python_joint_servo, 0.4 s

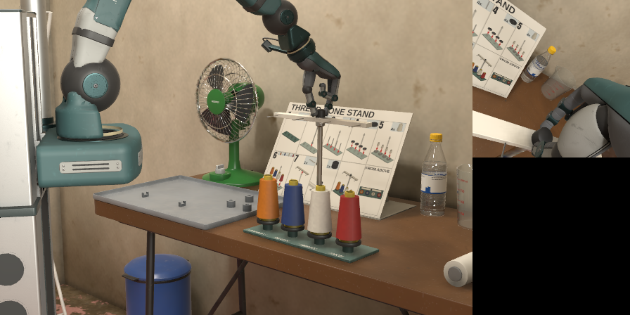R joints -12 13 117 14 0, 568 119 1046, 0 0 -100, 98 20 0, 7, tips 16 30 124, 19 60 126, 6 45 63. Torso joints 643. Base. Camera 114 -1384 1233, 17 97 -19, 99 -17 0
arm.servo_j([-0.202, 0.219, 2.036, 0.245, 0.000])
arm.gripper.move(0.007)
arm.move_thumb(0.016, 0.030, 0.124)
arm.move_index(0.019, 0.060, 0.126)
arm.move_middle(0.006, 0.045, 0.063)
torso.move(0.643)
base.move(0.000, 0.000, 0.000)

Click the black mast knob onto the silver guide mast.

arm.servo_j([-0.203, 0.217, 2.039, 0.244, 0.000])
arm.gripper.move(0.000)
arm.move_thumb(0.024, 0.053, 0.116)
arm.move_index(0.020, 0.038, 0.116)
